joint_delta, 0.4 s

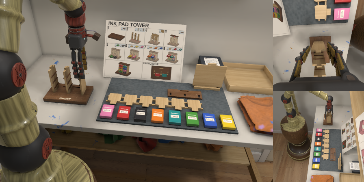R joints -20 -2 27 99 0 56 -89, 494 173 142, 1 0 -100, -94 -33 -1, 67. Torso joints 70. Base. Camera -203 -417 662, 74 34 -58, 43 -90 3

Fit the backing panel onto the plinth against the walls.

R501494485490500531499500
